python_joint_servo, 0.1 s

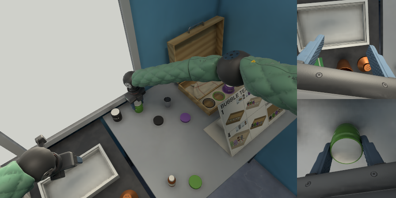R joints 69 -2 -107 44 86 -63 24, 894 133 51, 0 0 -100, 44 -90 0, 52. L joints 71 87 -100 132 51 -58 56, 547 460 283, 35 0 -94, -1 -100 0, 81. Torso joints 925. Base. Camera 198 187 955, 61 -11 -78, -30 -95 -10
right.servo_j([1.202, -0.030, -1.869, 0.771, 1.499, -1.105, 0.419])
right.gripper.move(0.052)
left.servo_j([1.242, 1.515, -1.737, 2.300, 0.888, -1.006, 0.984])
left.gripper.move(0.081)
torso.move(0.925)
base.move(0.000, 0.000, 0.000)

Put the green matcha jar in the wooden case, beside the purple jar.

right.servo_j([1.206, -0.026, -1.867, 0.779, 1.498, -1.107, 0.423])
right.gripper.move(0.046)
